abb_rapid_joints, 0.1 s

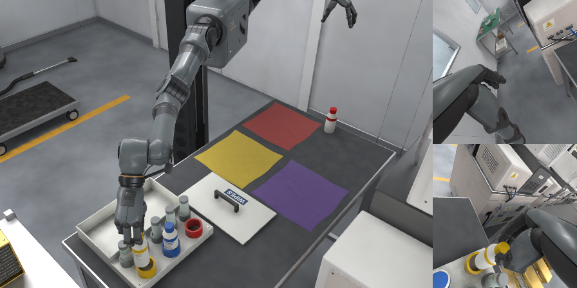R joints 5 72 43 36 34 -62 10, 236 -940 193, 1 -2 -100, 31 -95 2, 18, tips 17 28 123, 25 63 125, 6 63 125, -13 42 57. L joints 57 114 -38 141 89 -63 57, 478 266 360, -1 -1 -100, -100 0 1, 96, tips 17 13 122, 29 -106 123, 6 -107 125, -18 -107 121. Torso joints 689. Base. Camera 700 -1469 1039, -32 71 -63, 91 41 0
T_ROB_R: MoveAbsJ [5.2,72.0,42.9,36.0,34.1,-62.0,9.8], vmax, fine, tool0;
T_ROB_R: g_MoveTo 18.4;
T_ROB_R: Set_thumb [16.7,27.9,122.9];
T_ROB_R: Set_index [24.9,62.9,124.8];
T_ROB_R: Set_middle [5.6,62.7,124.5];
T_ROB_R: Set_ring [-13.5,42.3,57.1];
T_ROB_L: MoveAbsJ [57.2,113.7,-38.3,141.4,89.0,-63.0,56.6], vmax, fine, tool0;
T_ROB_L: g_MoveTo 96.0;
T_ROB_L: Set_thumb [16.9,12.7,122.0];
T_ROB_L: Set_index [29.1,-106.0,123.5];
T_ROB_L: Set_middle [5.6,-107.0,124.6];
T_ROB_L: Set_ring [-18.0,-107.0,121.0];
Set_torso [689.0];
Set_base [0.0,0.0,0.0];

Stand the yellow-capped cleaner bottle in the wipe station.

T_ROB_R: MoveAbsJ [5.8,72.1,42.5,35.0,34.5,-62.0,9.5], vmax, fine, tool0;
T_ROB_R: g_MoveTo 4.0;
T_ROB_R: Set_thumb [18.7,41.6,119.5];
T_ROB_R: Set_index [24.0,55.1,122.5];
T_ROB_R: Set_middle [5.6,55.8,122.2];
T_ROB_R: Set_ring [-13.3,41.5,57.7];
